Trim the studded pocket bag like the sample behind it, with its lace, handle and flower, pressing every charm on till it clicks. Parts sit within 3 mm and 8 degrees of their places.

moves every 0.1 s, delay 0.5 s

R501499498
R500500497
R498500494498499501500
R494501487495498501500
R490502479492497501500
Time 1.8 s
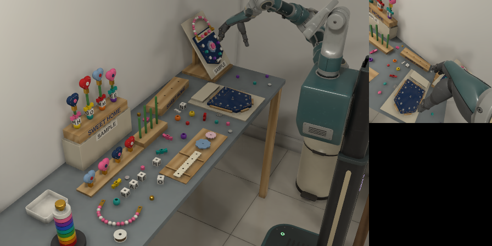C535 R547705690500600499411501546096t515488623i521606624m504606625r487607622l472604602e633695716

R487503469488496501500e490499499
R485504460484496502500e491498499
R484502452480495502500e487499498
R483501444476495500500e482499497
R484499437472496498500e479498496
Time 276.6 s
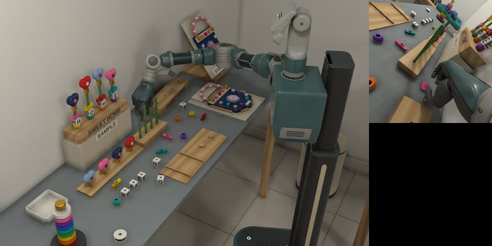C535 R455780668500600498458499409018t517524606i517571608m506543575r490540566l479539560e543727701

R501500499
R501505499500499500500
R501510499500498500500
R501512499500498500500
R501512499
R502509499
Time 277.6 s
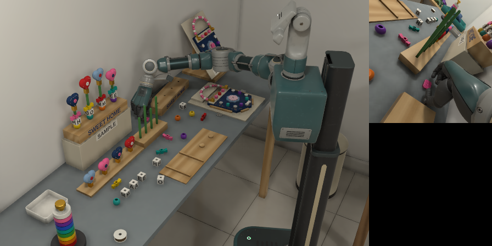C535 R453786668500600498464499407018t517524606i517571608m506543575r490540566l479539560e540730698

Rt501505500i501495500
hold
Ri500495500
Ri500495500
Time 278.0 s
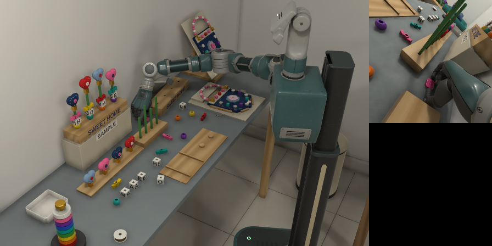C535 R453790668500600498464499407018t517524606i517571608m506543575r490540566l479539560e540732697

Rt500498499i500498499m500500499r500500499
Rt500501499i501497498m500500497r500500498l500500498
Rt500504498i501495497r500500497l500500497
R501499499i501496498m500500497r500500497
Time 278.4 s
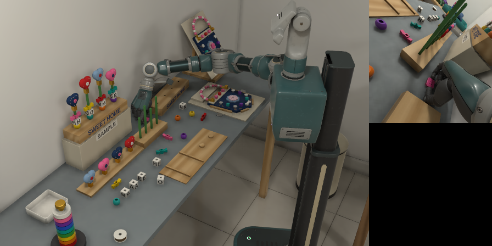C535 R453790668500600498464499407012t517528606i518566608m506543575r490540566l479539560e540732697

Rt500506498i501494498m500500497r500500497l501500497
Rm500500497r500500497
Rm500500497r500500497l500500498
Rm500500497r500500497l500500498
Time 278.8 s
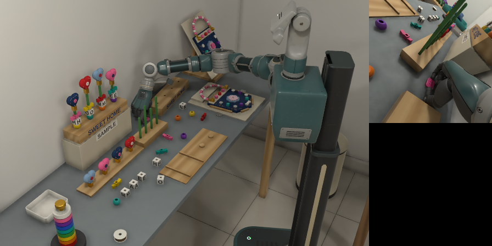C535 R453790668500600498464499407012t517527606i518564607m506543573r490540565l479539559e540732697

R501496499
R501490498m500500497r500501497l500501498
R502481497
R504474495
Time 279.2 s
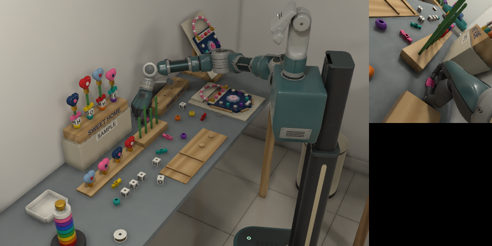C535 R453790668500600498464499407010t517529606i518565607m506543569r491540561l479539555e540732697

R510467495m500501498r499501499l500501499e508484511
R518462496500501500500
R529463502500502500500
R540471509500502500500m500501499r500502499l500501499
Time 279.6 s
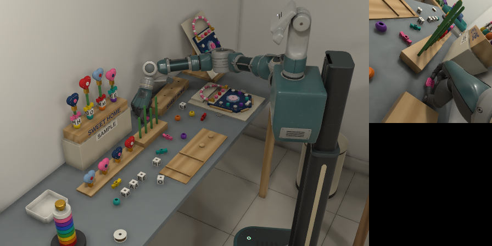C535 R453788667500600498465499407010t517529606i518565608m506543565r491540558l479540553e540731697

R548481515500503500500
R551491518500503499500
R551497520500503499500
R551500520500503499500
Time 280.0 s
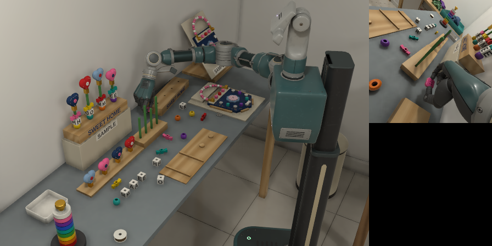C535 R458773666500600499464499407011t517529606i518565608m506544563r490541557l478541552e544725702

R551500520500503500500
R551499520499502500500
R551499521500502500500
R551500521500503499500
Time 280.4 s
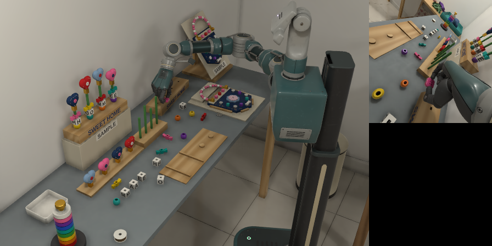C535 R476767672500600499460499408011t517529606i518565608m506545562r490543556l478542551e563721713

R551500520500503499500
R551500520500503499500e551476494
R551499520500503500500
R551499520499503500500
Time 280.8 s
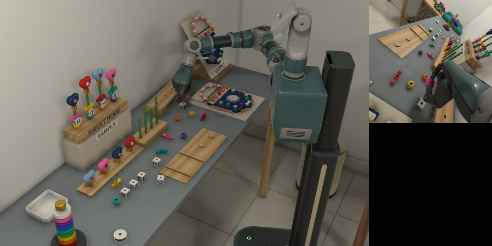C535 R500767682499600499456499410011t517529606i518565608m506545562r490543556l478542551e586714718

R550502520500502499500
R547504519500502499500
R541508517500502500500
R535512514500502500500
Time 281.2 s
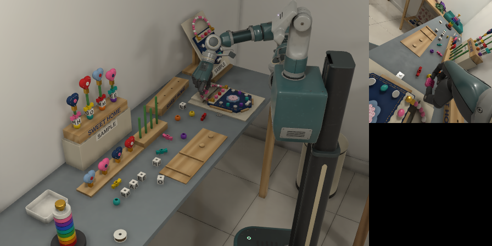C535 R521767690500600499452499412011t517529606i518565608m506545562r490543556l478542551e608704717

R526516510500502499500
R517519507
R508518504
R503514501
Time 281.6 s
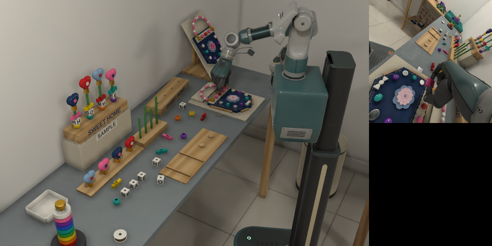C535 R542768699500600499449499414011t517529606i518565608m506545562r490543556l478542551e626695710

R501509499
hold
hold
hold
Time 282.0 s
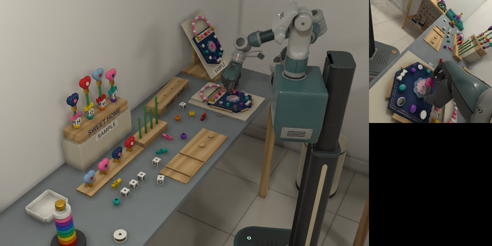C535 R552775703500600499447499415011t517529606i518565608m506545562r490543556l478542551e634692706

hold
R499500499
hold
R499499499
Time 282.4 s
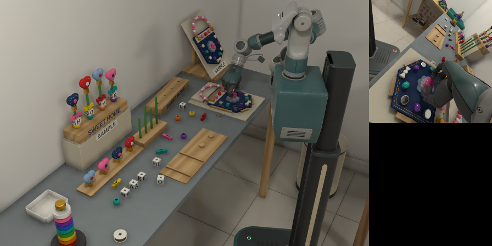C535 R553778703500600499447499415011t517529606i518565608m506545562r490543556l478542551e633693706

hold
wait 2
R500503500500503501500
R500507500500506501500
R500508500
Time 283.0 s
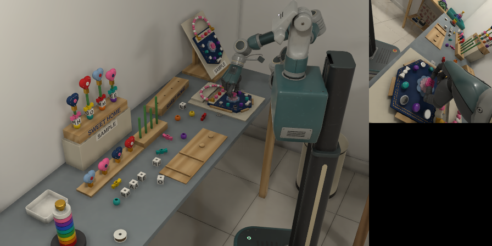C535 R552778703500600499447499415011t517529606i518565608m506545562r490543556l478542551e633693706

R500507499500502500500
R499505499
R500503499
R500503499
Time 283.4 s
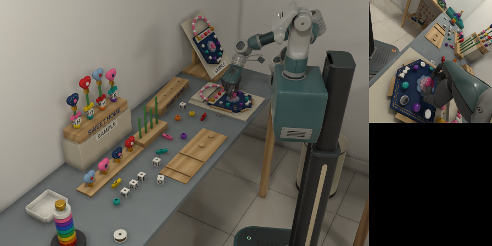C535 R552779703499600499445499417011t517529606i518565608m506545562r490543556l478542551e633693706

hold
hold
R500500499
hold
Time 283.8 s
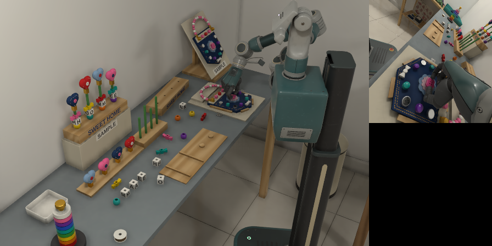C535 R552782703499600499442499419011t517529606i518565608m506545562r490543556l478542551e633693706

hold
hold
R500500499
hold
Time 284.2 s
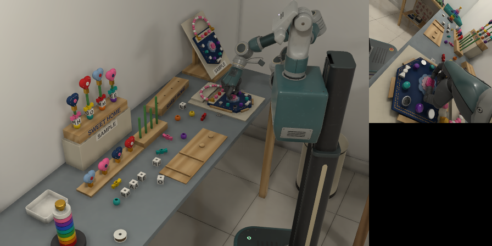C535 R552782703499600499442499419011t517529605i518565608m506545562r490543556l478542551e633694706

hold
hold
R500500499
hold
hold
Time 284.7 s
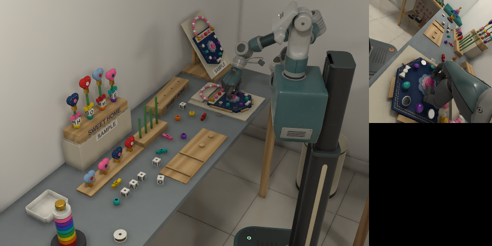C535 R552782703499600499442499419011t517529606i518565608m506545562r490543556l478542551e633693706

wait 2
Rt500502499i500496498
R500502499t500501500i500499500
Rt500499500i500501500
R500502499t500498500i500502500
Rt500497501i500502500
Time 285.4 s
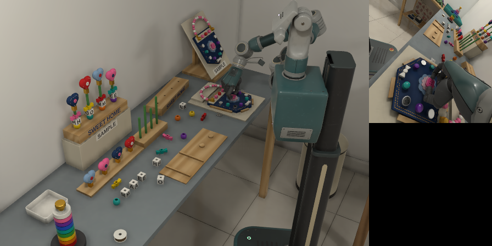C535 R552782703499600499442499419011t517529606i518565608m506545562r490543556l478542551e633693706

Rt500496501i500502500
Ri500502500
Rm500499503r500498502l500499502
Rm500498507r500499504l500499503
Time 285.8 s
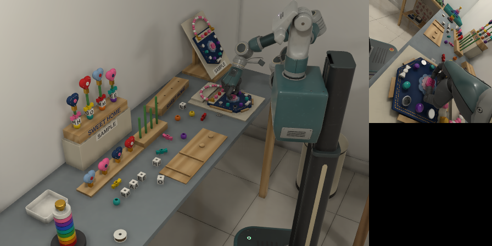C535 R552782703499600499442499419012t517529605i517567608m506545562r490543556l478542551e633693706

R500499499m500499508r500497505l501498506
R500496499m500499507r500499506l500499504
R499490499m500500505r500500504l500500503
R499489498t500505500i500495500r500500504l501499503
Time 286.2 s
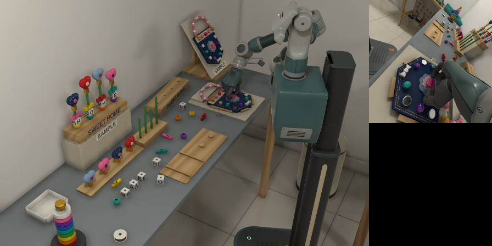C535 R552782703499600499442499418018t517525606i517569608m506545562r490543556l478542551e632694706

R500493498r500500503l501499503
R500497499i500495500m500500501
Rt500502500i500495500
R499501499
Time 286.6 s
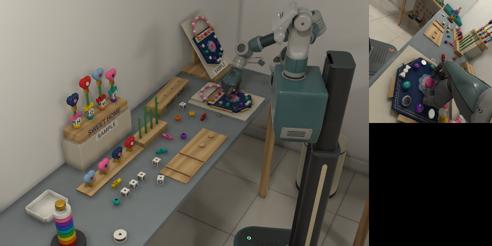C535 R552781703499600499442499419017t517524606i517570608m506543572r490540563l478540556e633693706

Rt500502500i500497500
R500502499t500503500
R500504499t500502500
R500507499t501501498i501496498m500500499r500500499l500500499
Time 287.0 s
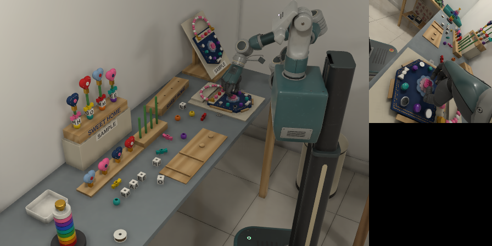C535 R552779703499600499442499418010t517529607i518564608m506543574r490540566l479539560e634693705

R500511499t501500500i500499500m500501500r499500500l501500500
R500514499t500501500i500498500
R501518499t500503500i500498500m500500498r500500498l500500498
R501520500t500504500i500497500m500500497r500500497
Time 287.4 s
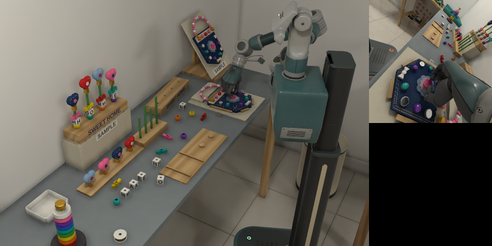C535 R552779703499600499442499419005t517532607i518561608m506543574r490540566l479539560e633693706

R502519500m500500497l501500497
Rt501503502i500496502m500500497r500500497l501501497
R503517501m500500497r500500497
Rm500500497l500500498
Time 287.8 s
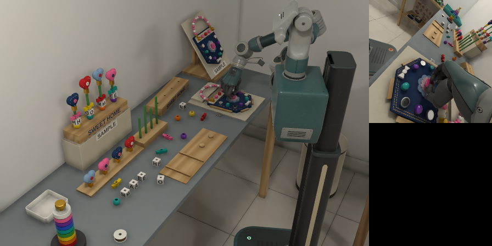C535 R552782703498600499442498419001t517534603i519557605m506544574r490540566l479539559e632694707

Rt501500504i500498504r500500498l500500498
R503510502t501499504l500500499
R503499502t500497505i499501505m500500502r500500502l500500502
R503489501t500490506i498509506m500501504r500500504l501498503
R502481500t499484505i497516504m500500503l500499505
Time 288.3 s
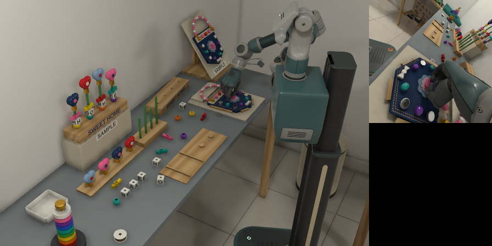C535 R551783703498600499442498419000t517539600i519556601m507544569r490540561l479540555e632694707

R501471497t497481503i497520502m500500502r500500502
R501463496t498485502i498514502m500499504r500500502
R504458496501500500500t499491501r500500502
R507456495
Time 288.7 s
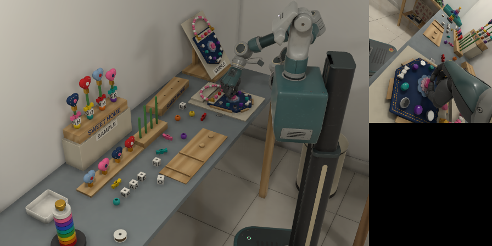C535 R552781703499600499442499419000t518537604i519557605m507544569r490540561l478540555e632694707

R513462491
R521471486
R525483484
R524493485
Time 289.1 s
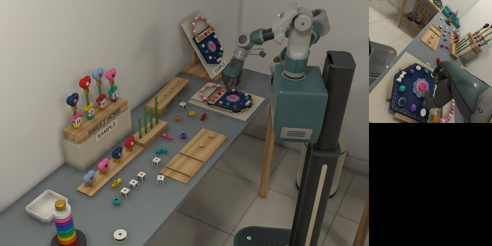C535 R552769703499600499442499419029t515517608i516578609m507543573r490540565l478539559e636691704

R519499488
R513501491
R507501494
hold
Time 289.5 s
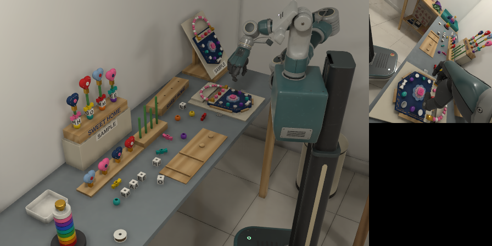C535 R558755700499600500442499418031t516515608i516579609m507543574r490540565l478539559e645687696

R500500498
hold
hold
hold
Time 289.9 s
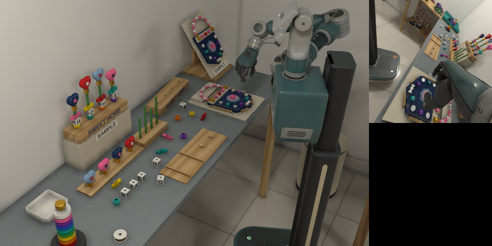C535 R567753694499600500442499418031t516515608i516579609m507543574r490540565l478539559e652685688

hold
hold
hold
hold
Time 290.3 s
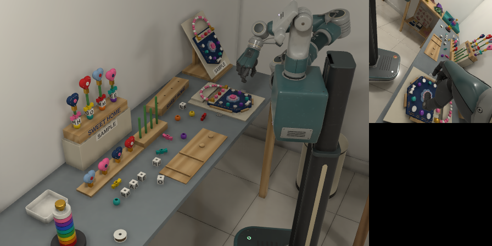C535 R567753694499600500442499418031t516515608i516579609m507543575r490540565l478539559e653685688

hold
hold
hold
hold
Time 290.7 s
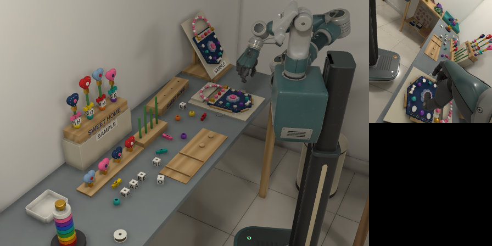C535 R567753694499600500442499418031t516515608i516579609m507543575r490540565l478539559e653685688

done
